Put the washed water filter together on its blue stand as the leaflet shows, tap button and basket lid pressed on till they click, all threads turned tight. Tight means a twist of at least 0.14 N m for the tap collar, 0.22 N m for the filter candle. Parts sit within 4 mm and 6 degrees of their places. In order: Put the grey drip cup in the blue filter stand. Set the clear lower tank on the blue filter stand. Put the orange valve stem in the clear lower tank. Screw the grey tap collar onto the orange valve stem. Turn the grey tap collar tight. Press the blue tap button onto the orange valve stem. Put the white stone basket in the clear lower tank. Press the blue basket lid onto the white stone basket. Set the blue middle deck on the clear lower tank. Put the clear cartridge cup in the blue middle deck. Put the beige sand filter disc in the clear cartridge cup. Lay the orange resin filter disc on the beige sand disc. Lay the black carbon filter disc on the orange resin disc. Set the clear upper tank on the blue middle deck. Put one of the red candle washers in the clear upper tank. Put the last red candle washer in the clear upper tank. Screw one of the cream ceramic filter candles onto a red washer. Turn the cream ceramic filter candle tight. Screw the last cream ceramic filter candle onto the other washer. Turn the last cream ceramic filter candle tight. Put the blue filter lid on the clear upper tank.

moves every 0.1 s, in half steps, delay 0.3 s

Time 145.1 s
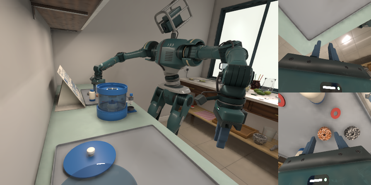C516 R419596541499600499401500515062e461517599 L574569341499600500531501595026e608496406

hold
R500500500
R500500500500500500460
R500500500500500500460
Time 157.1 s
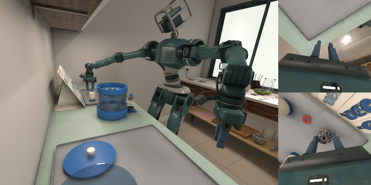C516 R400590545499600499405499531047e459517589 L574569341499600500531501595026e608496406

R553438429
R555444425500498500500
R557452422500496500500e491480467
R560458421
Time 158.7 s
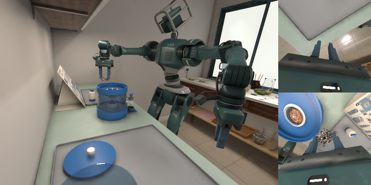C516 R451548477500600499402500521047e458502554 L574569341499600500531501595026e608496406

R543510444
R527514463497498501500
R514518478
R505516491
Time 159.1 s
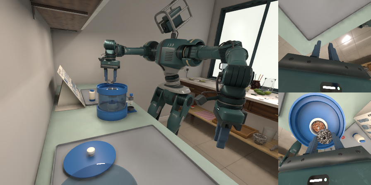C516 R464549460500600500402500519047e465502537 L574569341499600500531501595026e608496406

R501510498
hold
hold
R500500500
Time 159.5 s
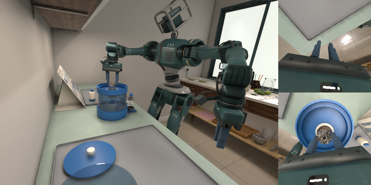C516 R467553456500600499402500518047e468503532 L574569341499600500531501595026e608496406

hold
hold
R500502500
R500508500
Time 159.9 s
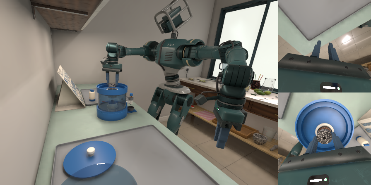C516 R467553456500600498402500518047e468503532 L574569341499600500531501595026e608496406

R500510500
R500510500
R500512500503500499500
R500512500
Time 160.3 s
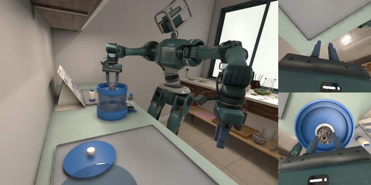C516 R467554456500600498402500518047e468504532 L574569341499600500531501595026e608496406

R500510500500500500500
R500510500
R500508500
R500504500
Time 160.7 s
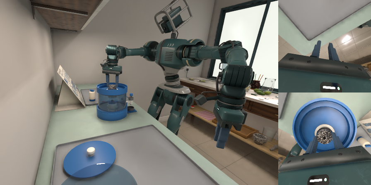C516 R467556456500600500402500518047e468505531 L574569341499600500531501595026e608496406

hold
hold
R500500500500500500515
hold
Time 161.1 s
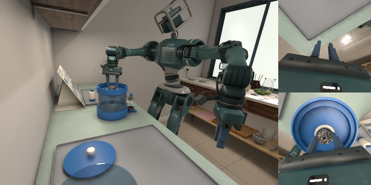C516 R467558456500600499402500518047e468506531 L574569341499600500531501595026e608496406

hold
hold
R498490504
R495472513500498500500
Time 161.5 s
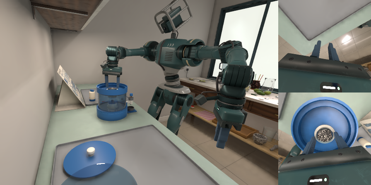C516 R467558456500600499402500518062e468506531 L574569341499600500531501595026e608496406

R486464533500492500500
R474472563500486500500
R464484585500482500481
R457494598500478500500
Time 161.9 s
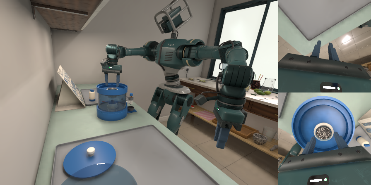C516 R465553460500600499401500516062e466503535 L574569341499600500531501595026e608496406

R459508599501478498500
R460522597501478498500
R461540591501480498500
R465556584500482500500
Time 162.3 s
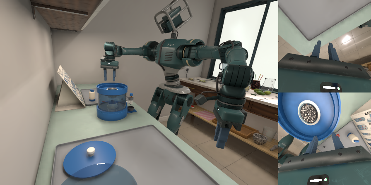C516 R457551477499600498400499502043e459503550 L574569341499600500531501595026e608496406

R467566580500482500500
R467568580500482500500
R468566574502484501500
R471560569502486501500
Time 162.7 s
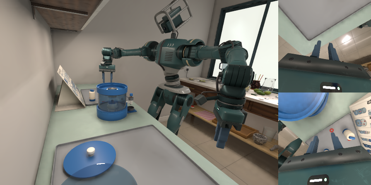C516 R449561497500600498401500487043e456507570 L574569341499600500531501595026e608496406

R475550557500488500500
R483536543500490500500
R490522526500494500500
hold
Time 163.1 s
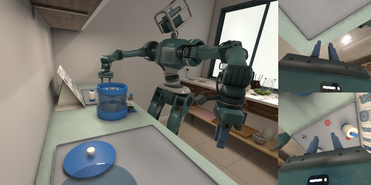C516 R442575513500600499403499475043e457512586 L574569341499600500531501595026e608496406

R499502502
hold
hold
B500501499
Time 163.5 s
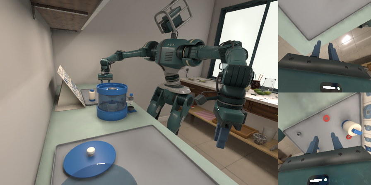C516 R441579518500600499404499471043e458513591 L574569341499600500531501595026e608496406

B500504495
B499509488
B499514482
B499519477
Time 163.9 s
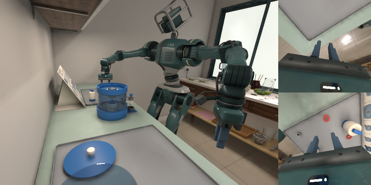C516 R441579518500600499404499472043e459513591 L573569340499600500531501595026e607496405

B499523472
B498526467
B498529463
B499532460
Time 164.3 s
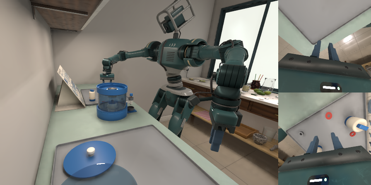C516 R444579521500600499403499477043e465513592 L566569336499600500537501593026e605496400

B499534458
R498500499 B499535456
B498536455
B498537454
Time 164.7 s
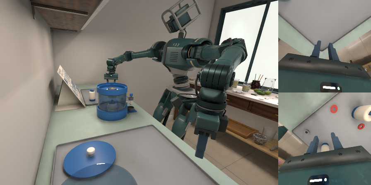C516 R453579527499600499400499491043e485513595 L548569327499600500549501587026e595496384

B499536455
B499534457
B499532459
B498530462
